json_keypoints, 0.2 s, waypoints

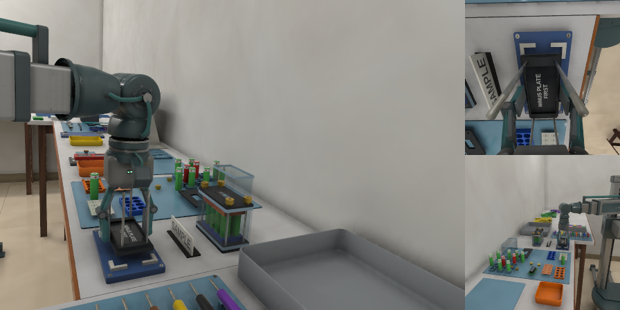R 222 -498 839, 0 0 -100, -2 100 0, 57. Base. Camera -307 -379 1086, 84 -50 -19, -50 -86 9
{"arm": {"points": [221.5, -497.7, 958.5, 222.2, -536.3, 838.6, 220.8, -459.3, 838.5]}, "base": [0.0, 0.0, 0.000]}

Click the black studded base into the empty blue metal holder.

{"arm": {"points": [218.6, -496.0, 955.4, 218.9, -530.0, 835.4, 217.7, -462.2, 835.3]}, "base": [-0.2, 0.0, 0.000]}
